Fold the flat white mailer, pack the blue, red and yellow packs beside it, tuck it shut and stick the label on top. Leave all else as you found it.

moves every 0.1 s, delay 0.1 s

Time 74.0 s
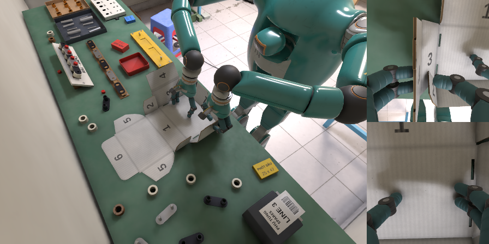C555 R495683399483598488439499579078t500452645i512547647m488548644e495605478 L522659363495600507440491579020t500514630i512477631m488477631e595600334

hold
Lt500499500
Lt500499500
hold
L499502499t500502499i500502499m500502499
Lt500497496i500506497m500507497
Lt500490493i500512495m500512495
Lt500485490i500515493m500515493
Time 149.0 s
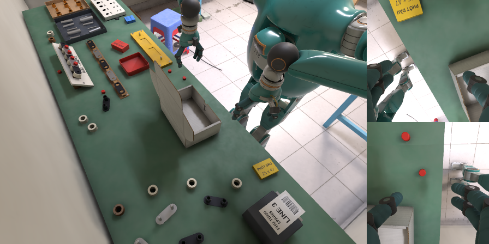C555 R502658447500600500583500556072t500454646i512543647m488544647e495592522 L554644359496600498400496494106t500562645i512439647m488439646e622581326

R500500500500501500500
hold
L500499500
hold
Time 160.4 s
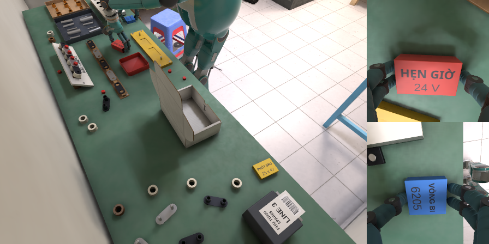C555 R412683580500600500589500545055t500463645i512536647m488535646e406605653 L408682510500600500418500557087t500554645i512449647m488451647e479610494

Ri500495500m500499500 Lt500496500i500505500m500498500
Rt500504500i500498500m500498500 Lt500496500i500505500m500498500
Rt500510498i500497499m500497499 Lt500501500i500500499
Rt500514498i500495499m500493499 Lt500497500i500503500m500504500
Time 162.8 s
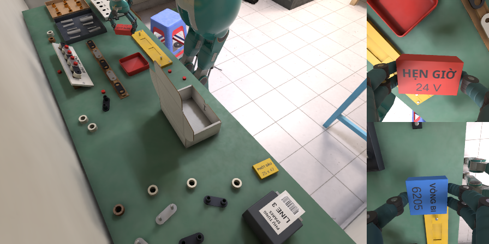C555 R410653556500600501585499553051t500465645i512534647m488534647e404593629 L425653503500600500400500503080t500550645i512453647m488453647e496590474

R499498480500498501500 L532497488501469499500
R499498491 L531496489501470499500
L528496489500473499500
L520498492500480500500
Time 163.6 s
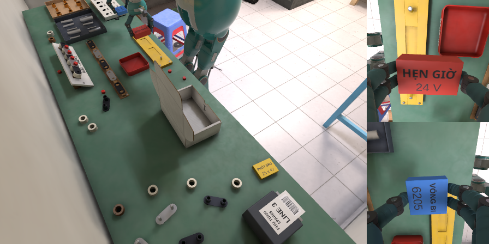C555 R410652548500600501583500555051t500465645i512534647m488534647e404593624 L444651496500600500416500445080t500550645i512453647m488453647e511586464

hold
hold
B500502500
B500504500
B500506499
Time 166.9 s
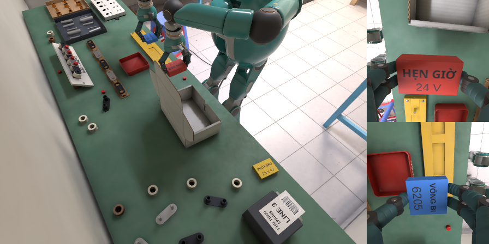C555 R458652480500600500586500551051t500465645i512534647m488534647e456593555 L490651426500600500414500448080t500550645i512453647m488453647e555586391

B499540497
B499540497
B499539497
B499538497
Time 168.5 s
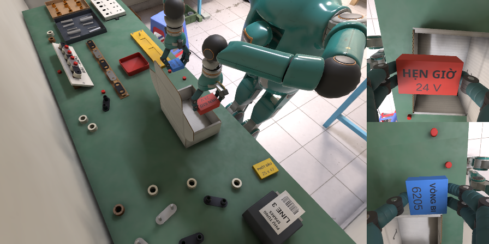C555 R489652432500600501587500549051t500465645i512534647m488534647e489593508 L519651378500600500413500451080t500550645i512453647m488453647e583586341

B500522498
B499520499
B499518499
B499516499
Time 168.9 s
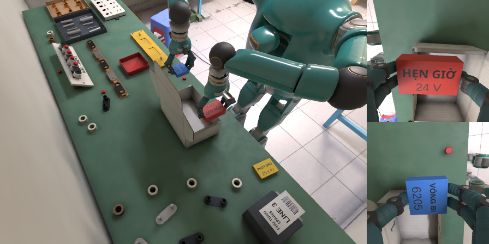C555 R493652425500600501588500548051t500465645i512534647m488534647e494593500 L523651370500600500413500452080t500550645i512453647m488453647e587586333

B500514499
B500512499
B500511499
B499508499
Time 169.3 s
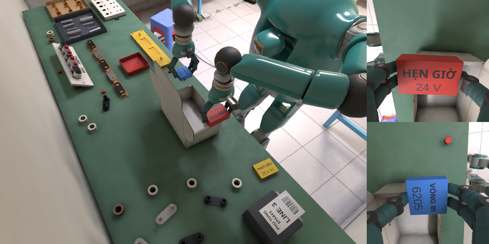C555 R496652421500600501588500548051t500465645i512534647m488534647e497593496 L525652366500600500412500452080t500550645i512453647m488453647e589586328

B499506499
B500504500
hold
hold
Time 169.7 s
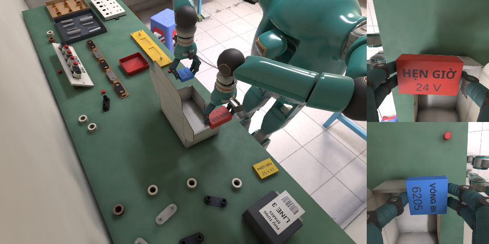C555 R497652419500600501588500548051t500465645i512534647m488534647e498593494 L527651364500600500412500452080t500550645i512453647m488453647e590586327

hold
hold
hold
hold
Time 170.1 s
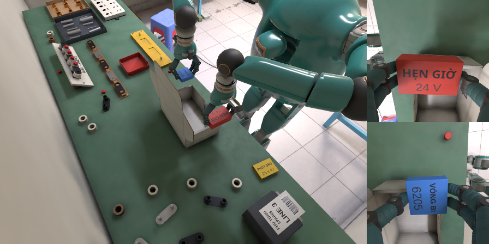C555 R497652419500600501588500548051t500465645i512534647m488534647e498593495 L526651364500600500412500452080t500550645i512453647m488453647e590586327

hold
R499501493
R497503484
R495508471500499500500
R493512462
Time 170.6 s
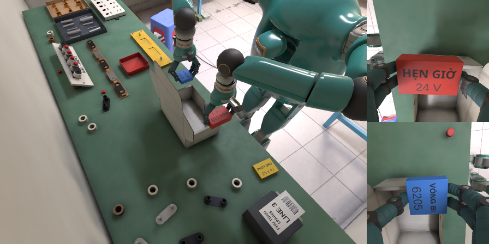C555 R496653415500600501588500548051t500465645i512534647m488534647e498595488 L526651364500600500412500452080t500550645i512453647m488453647e590586327

R494519464
R495526473
R497533485499500500500
R498536495
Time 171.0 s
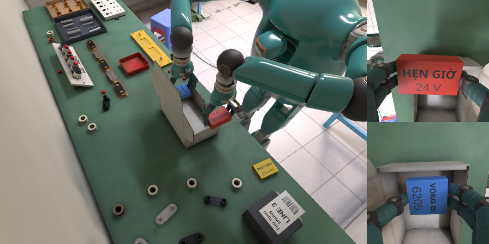C555 R494663401500600501587500549051t500465645i512534647m488534647e500601475 L526651364500600500412500452080t500550645i512453647m488453647e590586327

R499535499
R500532500
R501525500
R501518500
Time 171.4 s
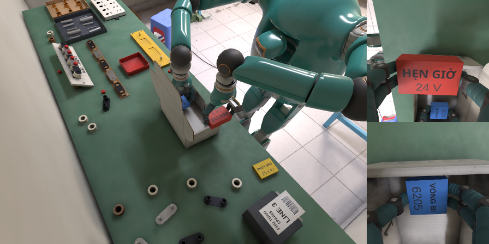C555 R494678400500600500587500549051t500465645i512534647m488534647e501609474 L526651364500600500412500452080t500550645i512453647m488453647e590586327

R500510500
R500506500
R500502500
hold
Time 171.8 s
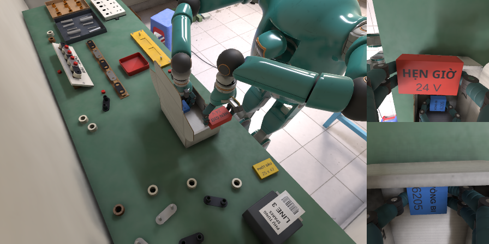C555 R494683400500600500587500549051t500465645i512534647m488534647e501611474 L526651364500600500412500452080t500550645i512453647m488453647e590586327

hold
R500500500t500505499i500496499m500495499
Rt500501500i500499500m500499500
Rt500499500i500502500m500502500
Rt500498500i500503500m500503500
Rt500496500i500504500m500504500
Rt500495500i500505500m500505500
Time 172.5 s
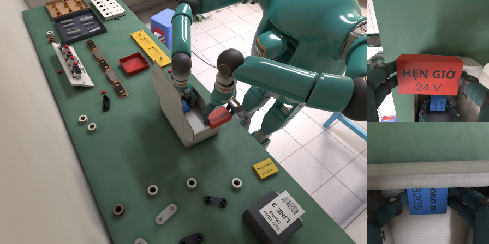C555 R494683400500600500587500549056t500463645i512536647m488536647e501611474 L526651364500600500412500452080t500550645i512453647m488453647e590586327

hold
Rm500503500
hold
hold
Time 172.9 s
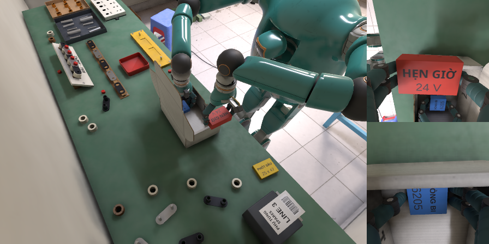C555 R494683400500600500587500549064t500458645i512540647m488540647e501611474 L526651364500600500412500452080t500550645i512453647m488453647e590586327

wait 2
R500497500
R500493500
R500484500
R500475500
R500467501
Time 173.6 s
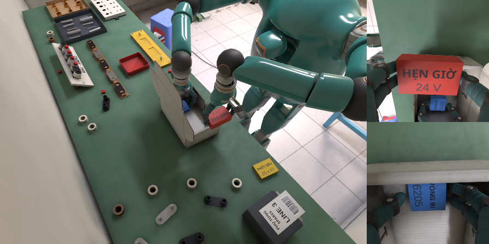C555 R494678400500600500587500549065t500458645i512540647m488540647e500607475 L526651364500600500412500452080t500550645i512453647m488453647e590586327

R501464502
R501464508 L497500503
R502466516 L492501508
R501470527500497500500 L482503517
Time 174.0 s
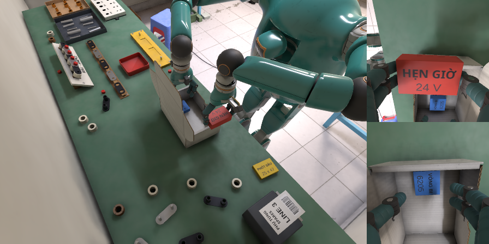C555 R494662402500600500587500549065t500458645i512540647m488540647e499599479 L525652365500600500412500452080t500550645i512453647m488453647e588587328

R498473536500493501500 L472504526
R493478542500488501500 L465506532
R488482544500483501500 L462507534500499500500
R486484544500481502500 L465512531
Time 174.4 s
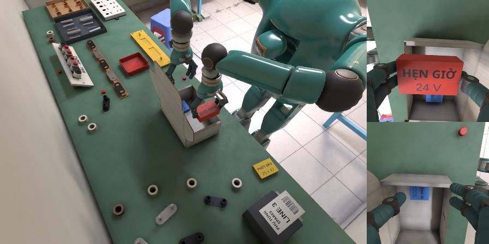C555 R492651418498600499580502560065t500458645i512540647m488540647e498593497 L513654376500600500412500452080t500550645i512453647m488453647e574590341

R485486542500481503500 L472518524
R487488534500483502500 L481526515
R491492523500488501500 L490533506
R496496512500494501500 L497536501
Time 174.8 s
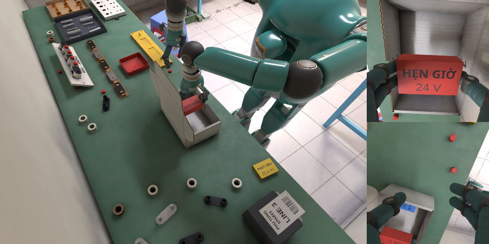C555 R486646435496600497561505579065t500458645i512540647m488540647e500591512 L502663386501600500413501451080t500550645i512453647m488453647e566597350

R499499504 L500535500
L500529500
L500521500
L500514500
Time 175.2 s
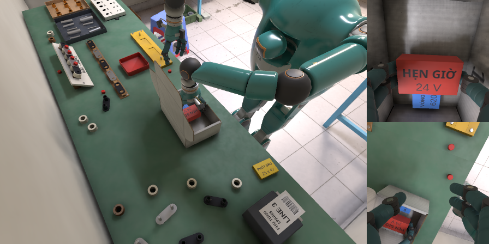C555 R485645437495600497558505581065t500458645i512540647m488540647e500591513 L501677386500600500413500451080t500550645i512453647m488453647e565604351

L500509500
L500505500
hold
hold
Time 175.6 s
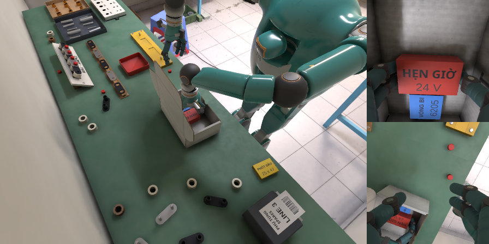C555 R485645437495600497558505581065t500458645i512540647m488540647e500590513 L501681386500600500413500451080t500550645i512453647m488453647e565606352

Lt500491500i500507500m500506500
Lt500497500i500502500m500502500
Lt500501500i500499500m500499500
Lt500502500i500498500m500498500
Lt500503500i500497500m500497500
Lt500504500i500496500m500496500
Lt500504500i500495500m500495500
Lt500502500
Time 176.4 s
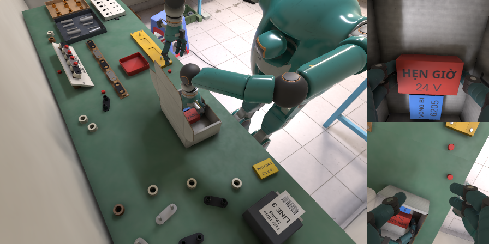C555 R485645437495600497558505581065t500458645i512540647m488540647e500591513 L501681386500600500413500451090t500555645i512448647m488448647e565606352

hold
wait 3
L500499500
L500495500
L500489500
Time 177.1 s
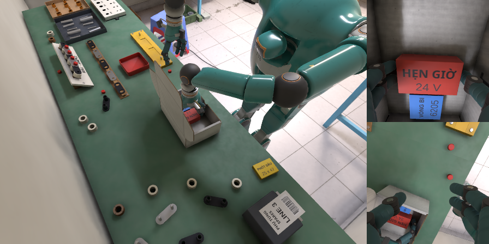C555 R485645437495600497558505581065t500458645i512540647m488540647e500591513 L501680385500600500413500451092t500556645i512446647m488446647e565605351

L500479500
L500470500
L502464499
L505464498
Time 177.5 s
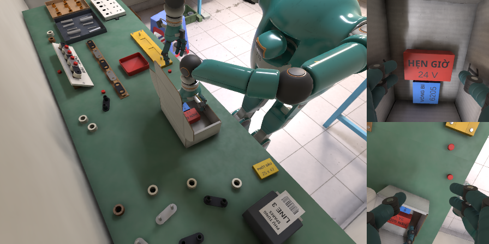C555 R485645437495600497558505581065t500458645i512540647m488540647e500590513 L501668385500600500413500451092t500556645i512446647m488446647e566599350

L514466494
L523468488
R500499500 L531477481
L536485475500501500500
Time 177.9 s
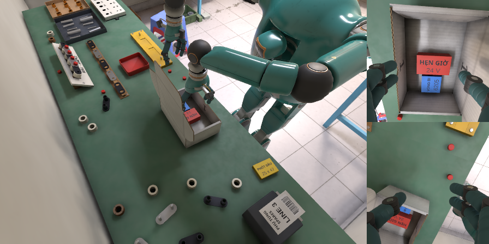C555 R485645437495600497558505581065t500458645i512540647m488540647e500590513 L511655380500600500413499451092t500556645i512446647m488446647e573590341

L539495470e535490467
L539500467500501499500
L538503466500501499500
L538504465500502499500
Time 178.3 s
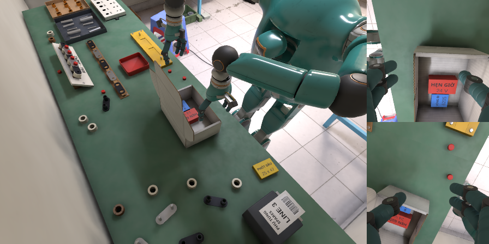C555 R485645437495600497558505581065t500458645i512540647m488540647e500590513 L528654367500600499412499453092t500556645i512446647m488446647e590587327

L539503465
L539503465500501500500
L538503465500501500500
L538503465500502499500
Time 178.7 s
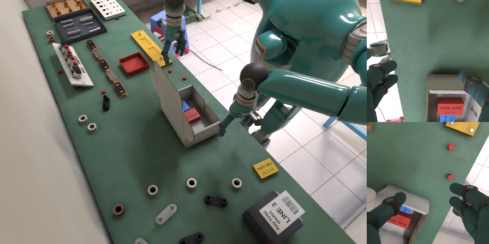C555 R485645437495600497558505581065t500458645i512540647m488540647e500590513 L545655351499600500411499454092t500556645i512446647m488446647e610587317

L538503465
L538503466500501500500
L537503467500502500500e545493497
L534503470
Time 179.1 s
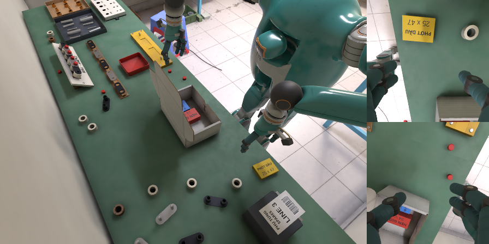C555 R485645437495600497558505581065t500458645i512540647m488540647e500590513 L562657337500600500410500457092t500556645i512446647m488446647e631585314

L525502477
L516502485
L507501493
hold
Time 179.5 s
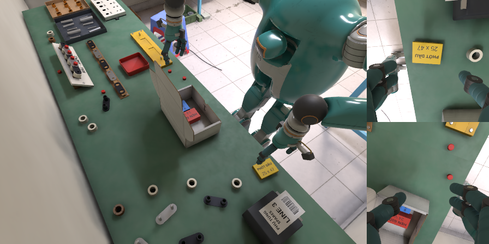C555 R485645437495600497558505581065t500458645i512540647m488540647e500590513 L570658330500600500410500457092t500556645i512446647m488446647e641584314

hold
L499506500499501500500t500502500i500498500m500498500
L500513499
L501524499500501500500i500498500m500498500
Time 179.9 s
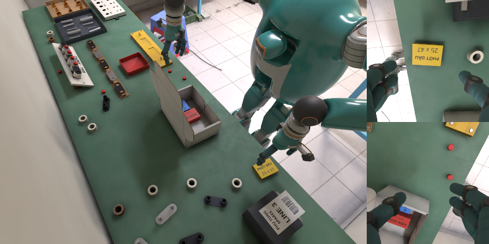C555 R485645437495600497558505581065t500458645i512540647m488540647e500590513 L570660330500600500409500458094t500557645i512445647m488445647e640585314

L501533498
L500536498500501500500
L500533499
L500527500
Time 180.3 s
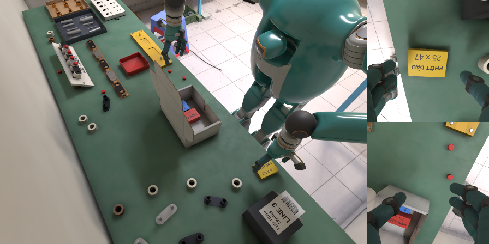C555 R485645437495600497558505581065t500458645i512540647m488540647e500590513 L570675329500600500409500459096t500557645i512445647m488445647e637591313

L500523500
L500516500e495504499
L500510500
hold
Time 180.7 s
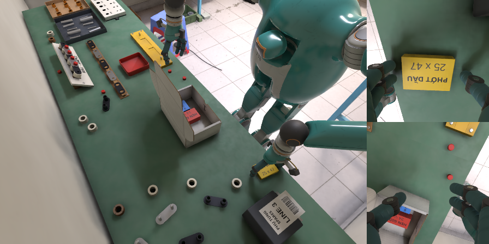C555 R485645437495600497558505581065t500458645i512540647m488540647e500591513 L570682329500600500409500459096t500557645i512445647m488445647e635593312

hold
L500500500
hold
Lt500494500i500504500m500503500
Lt500493500i500505500m500504500
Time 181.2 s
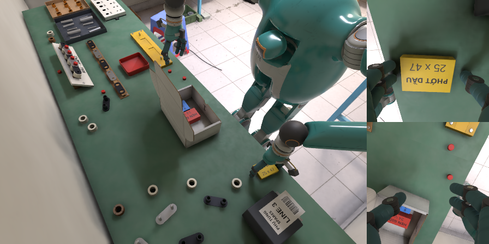C555 R485645437495600497558505581065t500458645i512540647m488540647e500591513 L570683329500600500409500459094t500556645i512445647m488445647e635593312

Lm500504500
Lt500498500i500505500m500504500
Lt500499500i500505500m500505500
Lt500499500i500505500
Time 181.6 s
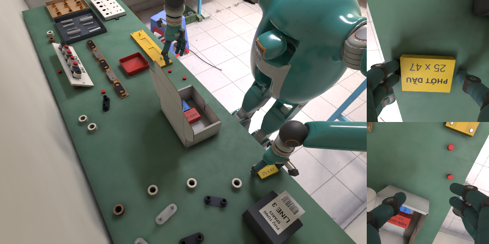C555 R485645437495600497558505581065t500458645i512540647m488540647e500591513 L570682329500600500409500459083t500551645i512451647m488450647e635593312

Lt500498500i500505500m500505500
Lt500497500i500505500m500505500
Lt500496500i500505500m500505500
Lt500496500i500505500m500505500
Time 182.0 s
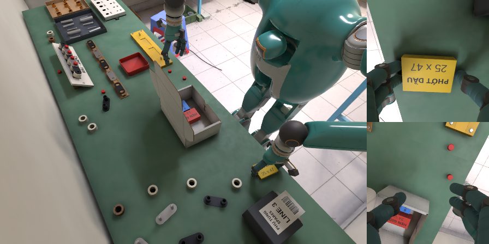C555 R485645437495600497558505581065t500458645i512540647m488540647e500591513 L570682329500600500409500459075t500548645i512456647m488455647e635593312

Lt500497500i500505500m500505500
Lt500502500i500500499m500505500
Lt500498500i500501500m500501500
Lt500493500i500504500m500503500
Lt500488500i500507500m500505500
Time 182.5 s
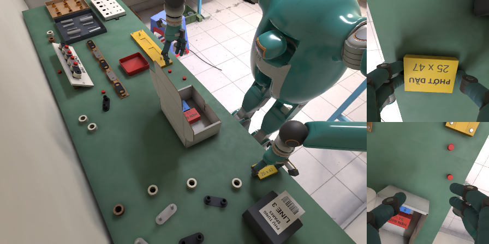C555 R485645437495600497558505581065t500458645i512540647m488540647e500591513 L570682329500600500409500459073t500548645i512458646m488458647e635593312

Li500508499m500507499
Lt500489499i500509499m500509499
Li500510499
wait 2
L500493500
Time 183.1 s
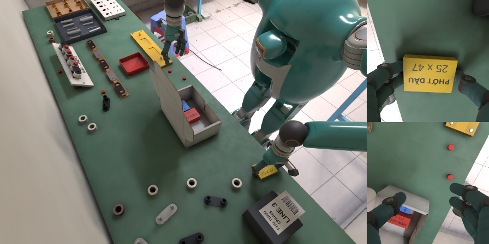C555 R485645437495600497558505581065t500458645i512540647m488540647e500591513 L570682329500600500409500459070t500546645i512459646m488459647e635593312

L500483500
R500500500 L500469500
L500457500
L497453502
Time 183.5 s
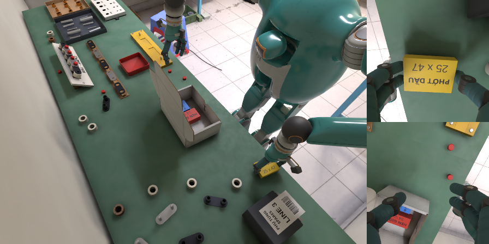C555 R485645437495600497558505581065t500458645i512540647m488540647e500591513 L570673329500600500409500459070t500546645i512459646m488459647e639589313

L493456505
L482468513500499499500
L471481521e468495501
L462492527500498500500
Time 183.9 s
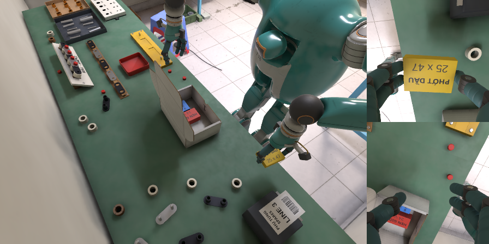C555 R485645437495600497558505581065t500458645i512540647m488540647e500591513 L564656333500600500409500459070t500546645i512459646m488459647e632585314

L458498530
L457502532501498500500
L457500532500498500500
L457499532500498500500
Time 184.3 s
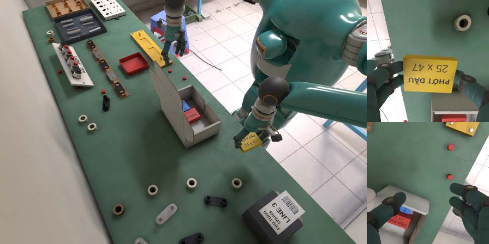C555 R485645437495600497558505581065t500458645i512540647m488540647e500590513 L546655346500600500410500456070t500546645i512459646m488459647e610587317

L456500532500498501500e452502519
L457500531500498501500
L457500532500498501500
L458502531500498500500
